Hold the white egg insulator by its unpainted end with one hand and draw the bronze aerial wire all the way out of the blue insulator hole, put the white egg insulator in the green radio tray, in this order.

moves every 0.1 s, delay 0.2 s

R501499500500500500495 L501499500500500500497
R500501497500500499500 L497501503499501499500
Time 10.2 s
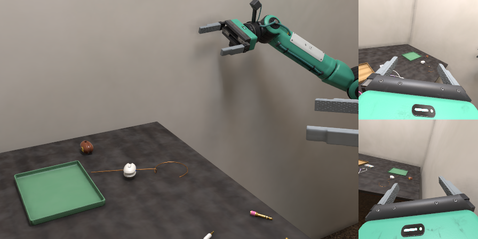C522 R522559556414507449451462578110e650599582 L552558405408507538538497592110e686579418

R498503493501500497491 L490504507497504498495
R496506487501501495500 L481507512494507497500
R493508482501501493490 L474510516492509495493
R491511478501501491500 L468513519490510493500
R491512476502501490489 L465514521489511493494
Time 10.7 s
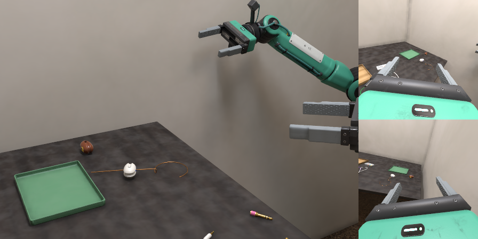C522 R520561552414512450449465578087e648599580 L546561409411513544545501590095e682579411

R491513476502501490500 L465514522489512493500
R491512476502501490489 L465514522489513493494
R491512476501501490500e484498479 L465514522488512492500
R492513476501501490490e484497479 L465514522488512492494
R492513477502501490500e484496481 L465513522488512493500
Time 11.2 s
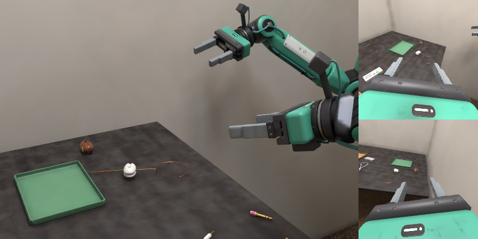C522 R514568539417529452445472578064e641599571 L526569420426534558564511576083e659579386

R492512477502501490489e483495482 L465513522488512493493
R492512477502500490500e482495482 L466513522489512493500
R492513476502500490490e482494483 L466513522489513493494
R491512476501501490500e481492493 L466513522489513493500
R492511476501501490493e479490507 L465513521488512493496
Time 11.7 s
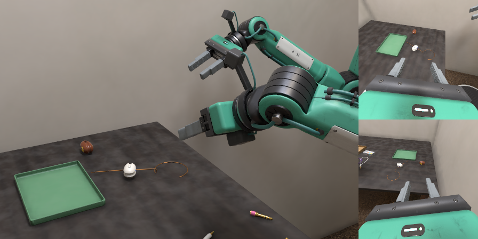C522 R509576526424546454441480578034e632597560 L506577431445556563581515557064e625573369

R492512477502501490500e477489516 L465513521488512493500e433483507
R492513478502501490500e475487518 L466512521489512493500
R493513477501501490500e473485517 L466512522489513493500
R493512477501501490500e471482514 L466513521489513493500
R492512477502501490500e470480512 L469516522489513493500
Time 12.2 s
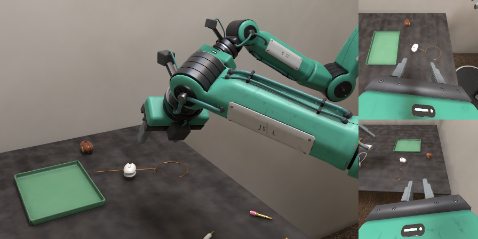C522 R504583513433561457440489579026e621592563 L486585441469575558593512534060e589563369

R492511477502500490500e469477509 L473521523489512493500
R494510478501500491500e471478506 L480525521489511494500
R495508482501501492500e475480503 L489526518490510495500
R497507486501501494500e480483501 L497523513493508496500
R498504489500500495500e485486500 L501517509495505497500
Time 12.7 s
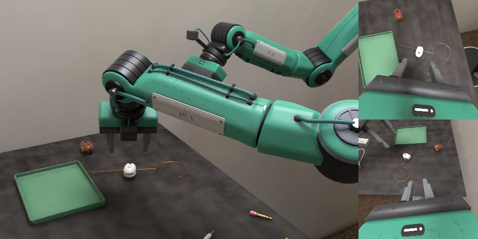C522 R499590500444573460439497580026e606582568 L471597451492588546599504511060e562561387

R499502493e490491499 L502510505497503499500
R501500497500500499500
L502499501499500500500
R502498501 L502498501
L501498501500500500500
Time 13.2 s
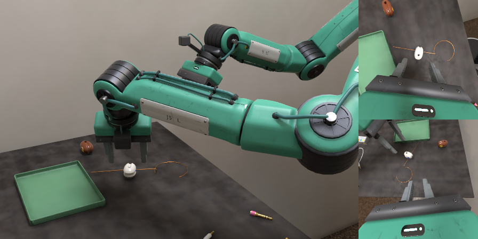C522 R498592496449577461440500580026e600576569 L471604455498591541600500504060e557561395

R501499501
hold
R502498501
hold
hold
hold
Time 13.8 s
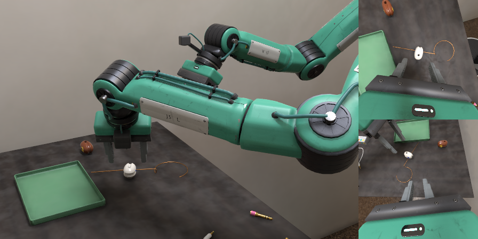C522 R498592496449577461440500580026e600576569 L471604455499591541600500504060e557561395

L501507503500500500495
L502516507500501500488
L502523510
L501524510500501501500
L502520509
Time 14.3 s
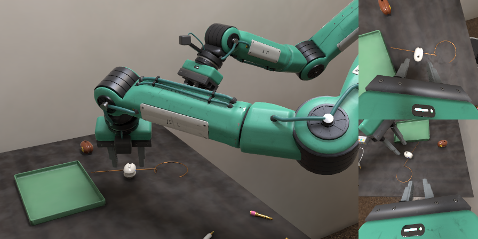C522 R498592496449577461440500580026e600576569 L471609457499591541600500503048e557563397

L501512506
L501505503
L501500501500500500497
hold
L501498501500500500460
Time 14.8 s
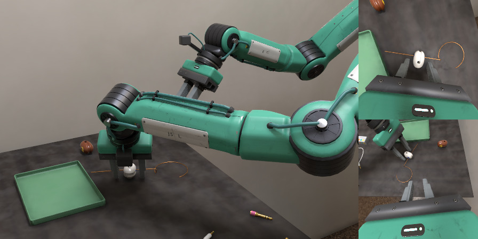C522 R498592496449577461440500580026e600576569 L471617460499591541600500502048e557566401

L502498501500500500460
L502499500500500500473
hold
L501499500
hold
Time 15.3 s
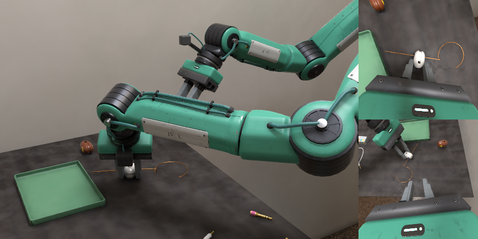C522 R498592496449577461440500580026e600576569 L471617460499591541600500502027e557566401

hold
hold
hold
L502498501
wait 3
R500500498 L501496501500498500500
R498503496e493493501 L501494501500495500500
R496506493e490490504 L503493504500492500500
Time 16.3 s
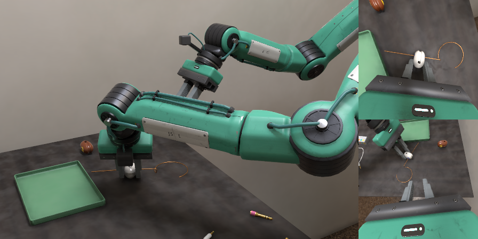C522 R498592496449577461440500580026e600576569 L471617460499591541600500502027e557566401

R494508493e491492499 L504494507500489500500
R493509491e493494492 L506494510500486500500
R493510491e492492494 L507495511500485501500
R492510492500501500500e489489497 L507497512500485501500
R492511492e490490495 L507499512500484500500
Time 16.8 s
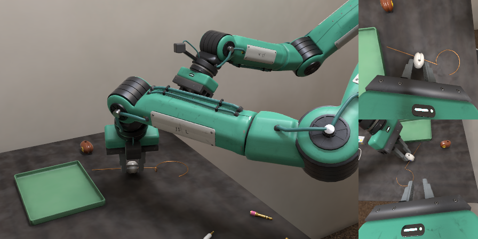C522 R495596491449577461440500580026e596573568 L472614463492591540598500522029e560567399

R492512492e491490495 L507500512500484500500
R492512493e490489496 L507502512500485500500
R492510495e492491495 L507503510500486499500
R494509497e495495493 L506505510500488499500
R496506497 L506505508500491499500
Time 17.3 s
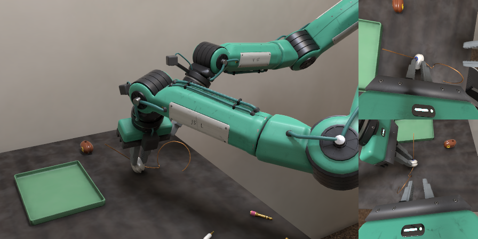C522 R490603487449577462441500580026e591568566 L475612468479591536587501549015e564571399

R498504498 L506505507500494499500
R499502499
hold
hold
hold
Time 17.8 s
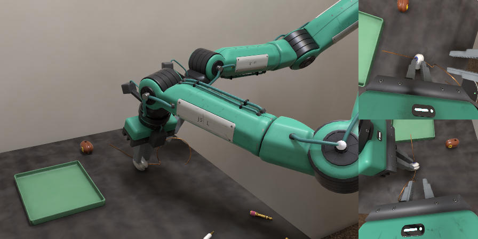C522 R488606485449577462441500580026e590566564 L476612471475591533581500559014e566574400

L503503502499500499510
L503501502499500499518
L502497501
R502498501500501501500 L501492499500501500526
L503490497
R502499501500500500500 L503490497
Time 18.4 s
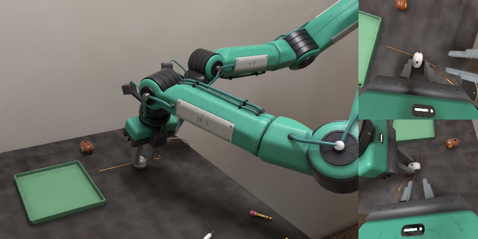C522 R488606485448577462441500581026e590567564 L477612472476591533581500559043e566574400

L503493498
hold
R501498500
R501498500
hold
